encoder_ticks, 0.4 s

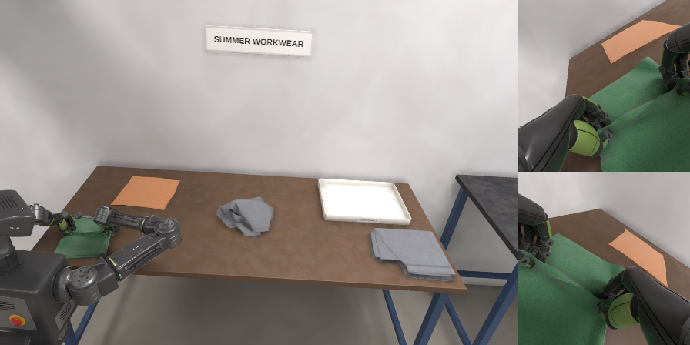R joints 96 42 -95 120 56 -66 81, 478 -66 21, 3 18 -98, 98 16 6, 2, tips 16 44 121, 19 60 125, 4 61 125, -13 57 122, -28 59 110. L joints 78 40 -74 125 47 -89 87, 462 88 19, 7 -17 -98, -100 -8 -5, 3, tips 19 -42 122, 25 -60 125, 4 -61 124, -13 -57 122, -28 -58 109. Torso joints 235. Base. Camera -759 -790 1154, 85 5 -52, 8 -100 5
3144,2521,964,3410,2688,1299,2968,2,16,44,121,19,60,125,4,61,125,-13,57,122,-28,59,110,2937,2508,1201,3473,2586,1030,3041,3,19,-42,122,25,-60,125,4,-61,124,-13,-57,122,-28,-58,109,235,0,0,2048

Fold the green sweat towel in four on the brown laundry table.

3146,2521,965,3408,2695,1296,2965,0,21,75,103,20,38,116,5,50,120,-13,56,121,-28,57,110,2938,2508,1203,3472,2592,1028,3040,0,21,-76,103,20,-37,115,4,-51,120,-13,-54,122,-28,-56,109,235,0,0,2048
